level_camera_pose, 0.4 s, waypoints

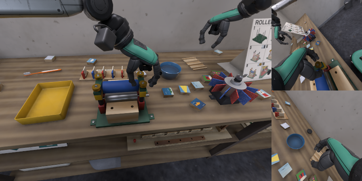R 327 200 498, -1 100 0, -53 -1 85, 38, tips 15 21 124, 24 73 126, 6 73 125, -10 40 66, -21 39 60. L 27 239 271, -1 100 0, -99 -1 -13, 40, tips 15 -20 124, 23 -75 126, 7 -74 125, -10 -40 66, -22 -39 59. Base. Head -7 36. Camera 391, 2 71 70, 100 -2 0
R582550374499600500447499585038t500500500i500500500m500500500r500500500l500500500 L507560318499600500401499487040t500500500i500500500m500500500r500500500l500500500 B500500500 E500500

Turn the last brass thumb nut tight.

R582550375499600500447499585038 L513560322499600500401499487031 E499500
